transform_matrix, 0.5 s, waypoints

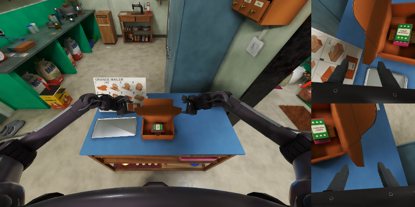R 600 -188 1030, 48 30 -83, 88 -21 43, 60. L 601 159 1030, 47 -46 -76, -88 -20 -42, 60. Base. Head 0 50. Camera 134 0 1628, 64 0 -77, 0 -100 0
right matrix: 0.047 0.877 0.477 0.600 0.931 -0.212 0.299 -0.188 0.363 0.430 -0.826 1.030; gripper: 0.060
left matrix: -0.038 -0.882 0.469 0.601 -0.866 -0.205 -0.456 0.159 0.498 -0.424 -0.757 1.030; gripper: 0.060
base: 0.000 0.000 0.000
head: -0.002 0.872

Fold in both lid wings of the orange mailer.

right matrix: 0.154 0.961 0.230 0.607 0.929 -0.221 0.298 -0.174 0.337 0.168 -0.926 0.999
left matrix: 0.068 -0.962 0.264 0.607 -0.785 -0.215 -0.581 0.149 0.616 -0.168 -0.770 0.986
